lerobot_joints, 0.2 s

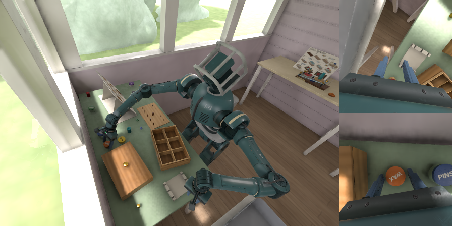R joints 83 24 -100 47 -89 55 7, 689 -219 23, 36 11 -93, 30 -95 0, 64. L joints 95 74 -88 109 -87 95 52, 412 368 158, 1 -1 -100, 30 -95 1, 40. Torso joints 369. Base. Camera 685 484 949, -41 -59 -70, -86 51 8
{"right_j1.pos": 83.2, "right_j2.pos": 24.2, "right_j3.pos": -100.1, "right_j4.pos": 47.3, "right_j5.pos": -88.7, "right_j6.pos": 54.5, "right_j7.pos": 7.1, "right_grip.pos": 58, "left_j1.pos": 94.5, "left_j2.pos": 74.2, "left_j3.pos": -87.6, "left_j4.pos": 108.5, "left_j5.pos": -86.7, "left_j6.pos": 95.4, "left_j7.pos": 52.2, "left_grip.pos": 36, "t1.pos": 369.2, "forward.pos": 0.0, "left.pos": 0.0, "turn_left.pos": 0.0}

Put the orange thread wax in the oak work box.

{"right_j1.pos": 83.1, "right_j2.pos": 24.2, "right_j3.pos": -100.1, "right_j4.pos": 47.3, "right_j5.pos": -88.7, "right_j6.pos": 54.5, "right_j7.pos": 7.1, "right_grip.pos": 22, "left_j1.pos": 94.5, "left_j2.pos": 74.2, "left_j3.pos": -87.6, "left_j4.pos": 108.5, "left_j5.pos": -86.7, "left_j6.pos": 95.4, "left_j7.pos": 52.2, "left_grip.pos": 36, "t1.pos": 369.2, "forward.pos": -0.1, "left.pos": 0.1, "turn_left.pos": 0.0}
